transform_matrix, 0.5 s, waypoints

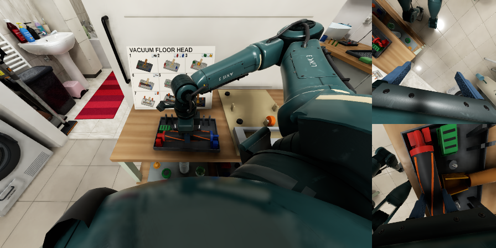R 330 -214 906, -3 -5 -100, 80 -60 0, 38. L 364 203 1162, 0 0 -100, 0 100 0, 110. Base. Head -34 49. Camera 94 -44 1301, 55 -37 -75, -57 -82 0
right matrix: 0.599 0.800 -0.032 0.330 0.798 -0.600 -0.048 -0.214 -0.058 0.003 -0.998 0.906; gripper: 0.038
left matrix: -1.000 -0.001 0.000 0.364 -0.001 1.000 0.000 0.203 0.000 0.000 -1.000 1.162; gripper: 0.110
base: 0.000 0.000 0.000
head: -0.601 0.847

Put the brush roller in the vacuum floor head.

right matrix: 0.599 0.800 -0.026 0.331 0.798 -0.600 -0.053 -0.213 -0.058 0.011 -0.998 0.894; gripper: 0.028
left matrix: -1.000 -0.001 0.000 0.364 -0.001 1.000 -0.001 0.203 0.000 -0.001 -1.000 1.162
head: -0.600 0.847
